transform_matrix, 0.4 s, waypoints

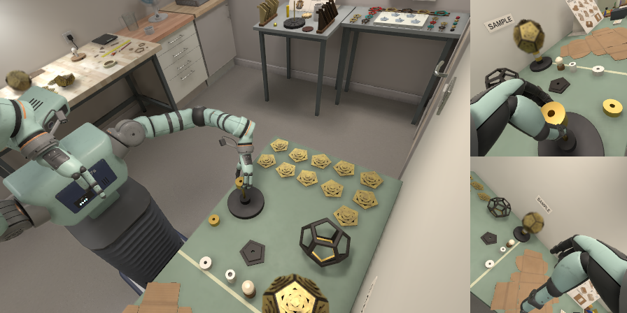R 405 -17 500, 0 0 -100, 100 0 0, 61, tips 13 -11 103, 13 89 104, 5 37 62. L 505 352 146, -20 -37 -91, -88 47 1, 36, tips 13 -13 105, 17 -61 105, 3 -63 105. Base. Camera 942 -58 927, -50 47 -73, 79 59 -16
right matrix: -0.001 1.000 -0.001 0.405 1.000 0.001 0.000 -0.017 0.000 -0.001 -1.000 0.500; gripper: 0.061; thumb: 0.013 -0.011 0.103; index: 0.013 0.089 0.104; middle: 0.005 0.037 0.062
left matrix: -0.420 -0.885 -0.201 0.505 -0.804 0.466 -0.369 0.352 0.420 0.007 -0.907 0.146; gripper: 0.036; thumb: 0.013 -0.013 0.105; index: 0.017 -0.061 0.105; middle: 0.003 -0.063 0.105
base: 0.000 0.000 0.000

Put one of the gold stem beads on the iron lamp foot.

right matrix: -0.001 1.000 -0.001 0.405 1.000 0.001 0.000 -0.018 0.000 -0.001 -1.000 0.500; thumb: 0.013 -0.010 0.103; index: 0.014 0.089 0.104
left matrix: -0.420 -0.885 -0.201 0.505 -0.805 0.465 -0.369 0.352 0.420 0.007 -0.907 0.124; gripper: 0.022; thumb: 0.013 -0.022 0.104; index: 0.018 -0.056 0.105; middle: 0.003 -0.060 0.104
